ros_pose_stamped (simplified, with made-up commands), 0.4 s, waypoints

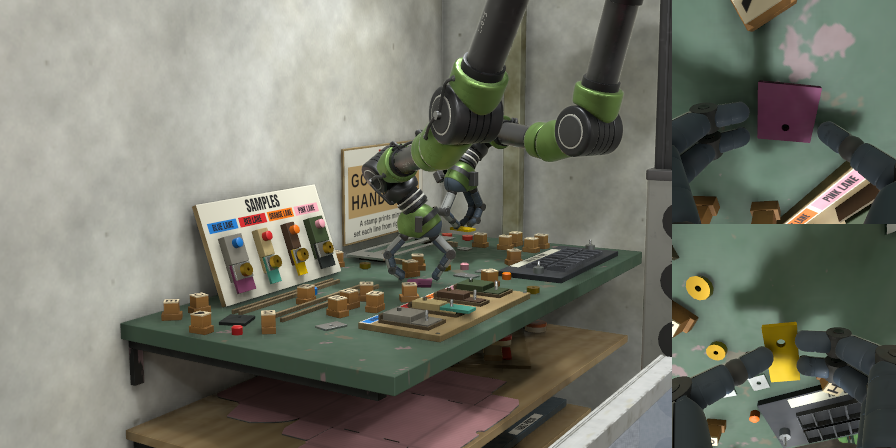R 500 -354 80, 0 -2 -100, -23 -97 2, 17, tips 0 -17 129, 12 17 130, -12 17 131. L 467 -98 16, 2 1 -100, -89 -46 -2, 54, tips 0 36 134, 12 -35 134, -12 -35 134. Base. Camera -499 1587 435, 56 -81 -16, -82 -57 -1
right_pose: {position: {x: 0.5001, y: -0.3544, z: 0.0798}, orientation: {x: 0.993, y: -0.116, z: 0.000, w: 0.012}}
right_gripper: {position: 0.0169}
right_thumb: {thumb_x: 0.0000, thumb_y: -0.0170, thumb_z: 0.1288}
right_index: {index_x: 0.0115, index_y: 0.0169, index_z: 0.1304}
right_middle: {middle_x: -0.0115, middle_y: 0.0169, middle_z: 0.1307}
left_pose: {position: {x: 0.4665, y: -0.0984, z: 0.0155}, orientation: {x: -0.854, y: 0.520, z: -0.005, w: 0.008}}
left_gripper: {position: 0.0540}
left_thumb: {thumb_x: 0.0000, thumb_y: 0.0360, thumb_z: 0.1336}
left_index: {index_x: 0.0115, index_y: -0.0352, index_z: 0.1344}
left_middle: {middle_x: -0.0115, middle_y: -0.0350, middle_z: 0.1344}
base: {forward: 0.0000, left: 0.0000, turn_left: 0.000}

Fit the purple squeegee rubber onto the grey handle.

right_pose: {position: {x: 0.5003, y: -0.3540, z: 0.0794}, orientation: {x: 0.993, y: -0.115, z: 0.000, w: 0.013}}
right_gripper: {position: 0.0019}
right_thumb: {thumb_x: 0.0000, thumb_y: -0.0113, thumb_z: 0.1256}
right_index: {index_x: 0.0115, index_y: 0.0120, index_z: 0.1285}
right_middle: {middle_x: -0.0115, middle_y: 0.0128, middle_z: 0.1289}
left_pose: {position: {x: 0.4663, y: -0.0984, z: 0.0031}, orientation: {x: -0.854, y: 0.520, z: -0.006, w: 0.008}}
left_gripper: {position: 0.0424}
left_thumb: {thumb_x: 0.0000, thumb_y: 0.0299, thumb_z: 0.1297}
left_index: {index_x: 0.0115, index_y: -0.0284, index_z: 0.1306}
left_middle: {middle_x: -0.0115, middle_y: -0.0284, middle_z: 0.1305}
base: {forward: 0.0001, left: 0.0005, turn_left: 0.000}
